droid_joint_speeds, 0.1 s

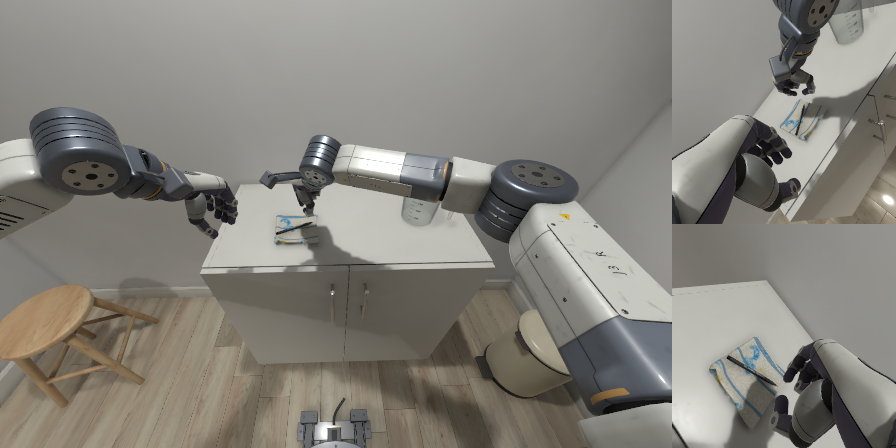R joints 91 10 -92 79 -118 63 -128, 632 84 165, 1 0 -100, 91 41 1, 8, tips 17 30 106, 18 64 108, 6 44 74, -10 41 66, -21 39 59. L joints 85 68 -65 128 79 -77 37, 471 222 262, 0 -1 -100, -92 38 -1, 27, tips 15 -26 124, 21 -67 125, 4 -68 125, -12 -68 121, -28 -70 109. Torso joints 612. Base. Head 0 43. Camera 133 0 579, 73 0 -68, 0 -100 0

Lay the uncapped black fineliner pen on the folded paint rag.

[0.18, 0.46, 0.06, 0.79, 0.01, 0.32, 0.41, 0.91, 0.000, 0.000, 0.000, 0.000, 0.000, 0.000, 0.000, 0.000, 0.000, 0.000, 0.000, 0.000, 0.000, 0.000, 0.000, 0.00, 0.00, 0.00, 0.00, 0.00, 0.00, 0.00, 0.72, 0.000, 0.000, 0.000, 0.000, 0.000, 0.000, 0.000, 0.000, 0.000, 0.000, 0.000, 0.000, 0.000, 0.000, 0.000, 0.000, 0.000, 0.000, 0.00, 0.00, 0.00]
